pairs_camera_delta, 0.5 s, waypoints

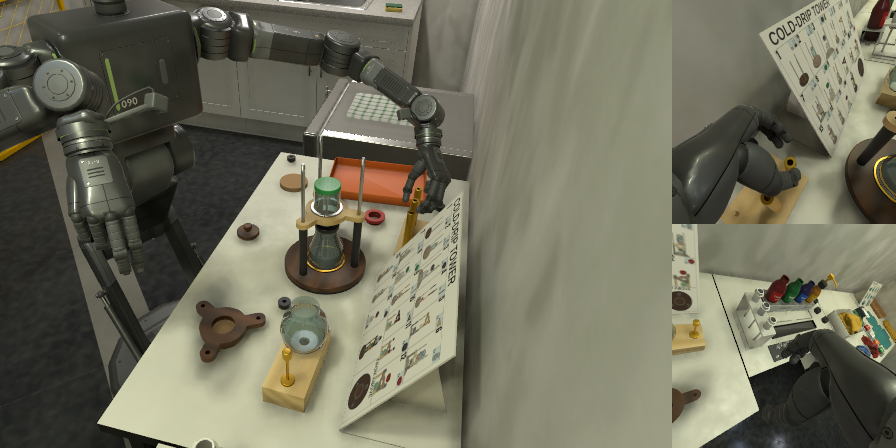R -298 31 697, -4 79 61, 45 56 -69, 69, tips 16 5 124, 21 90 125, 4 89 125, -10 40 66, -21 39 60. L 186 -51 1147, -44 85 29, -58 -52 63, 36, tips 16 -21 124, 23 -72 126, 6 -73 126, -10 -40 66, -21 -39 60. Base. Camera 803, 4 -79 -61

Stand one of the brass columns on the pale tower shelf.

R: grip=-1 thumb thumb_x=+0 thumb_y=+0 thumb_z=+0 middle middle_x=+0 middle_y=-1 middle_z=+1 ring ring_x=+0 ring_y=+0 ring_z=+0 little little_x=+0 little_y=+0 little_z=+0 | L: position x=-1 y=+29 z=+22 grip=-1 thumb thumb_x=-1 thumb_y=+0 thumb_z=+1 middle middle_x=+0 middle_y=+0 middle_z=+0 ring ring_x=+0 ring_y=+0 ring_z=+0 little little_x=-1 little_y=+0 little_z=+0 | base forward=+0 left=+0 turn_left=+0.0
